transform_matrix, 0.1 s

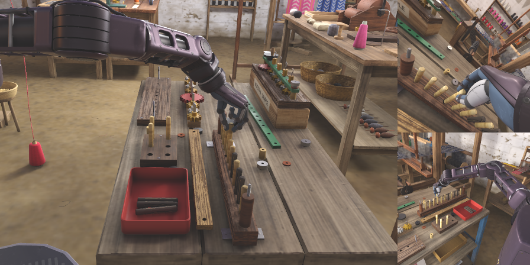R 618 -308 115, 0 0 -100, 94 -34 0, 4, tips 12 30 104, 20 47 105, 5 46 105, -8 36 47, -17 34 44. Base. Camera 218 -1013 482, 37 82 -43, 92 -39 5
matrix: 0.337 0.941 0.002 0.618 0.941 -0.337 -0.002 -0.308 -0.001 0.002 -1.000 0.115; gripper: 0.004; thumb: 0.012 0.030 0.104; index: 0.020 0.047 0.105; middle: 0.005 0.046 0.105; ring: -0.008 0.036 0.047; little: -0.017 0.034 0.044
base: 0.000 0.000 0.000

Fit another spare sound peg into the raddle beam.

matrix: 0.337 0.942 0.002 0.619 0.942 -0.337 -0.002 -0.308 -0.001 0.002 -1.000 0.110; gripper: 0.000; thumb: 0.013 0.039 0.101; index: 0.019 0.041 0.103; middle: 0.005 0.042 0.103; ring: -0.009 0.036 0.047
